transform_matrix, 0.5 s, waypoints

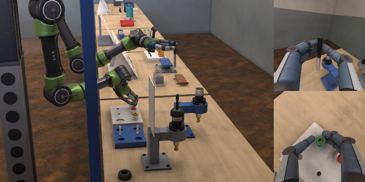R 475 44 862, 49 28 -82, 66 -74 15, 21, tips 0 -20 144, 12 15 145, -12 23 147. L 665 -97 1185, 82 -57 -7, -57 -82 0, 5, tips 0 12 144, 12 -10 145, -12 -10 146. Base. Camera 152 -1965 1640, 16 93 -33, 98 -18 -1
right matrix: 0.563 0.662 0.495 0.475 0.616 -0.735 0.283 0.044 0.551 0.145 -0.822 0.862; gripper: 0.021; thumb: 0.000 -0.020 0.144; index: 0.012 0.015 0.145; middle: -0.012 0.023 0.147
left matrix: 0.057 -0.573 0.818 0.665 -0.040 -0.820 -0.571 -0.097 0.998 -0.001 -0.070 1.185; gripper: 0.005; thumb: 0.000 0.012 0.144; index: 0.012 -0.010 0.145; middle: -0.012 -0.010 0.146
base: 0.000 0.000 0.000

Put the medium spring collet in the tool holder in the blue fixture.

right matrix: 0.620 0.588 0.520 0.508 0.523 -0.804 0.285 -0.008 0.585 0.095 -0.805 0.937; gripper: 0.006; thumb: 0.000 -0.010 0.141; index: 0.012 0.012 0.144; middle: -0.012 0.008 0.143
left matrix: 0.057 -0.573 0.818 0.665 -0.041 -0.820 -0.571 -0.097 0.998 -0.001 -0.070 1.185; gripper: 0.000; thumb: 0.000 0.000 0.139; index: 0.012 0.000 0.141; middle: -0.012 0.002 0.141
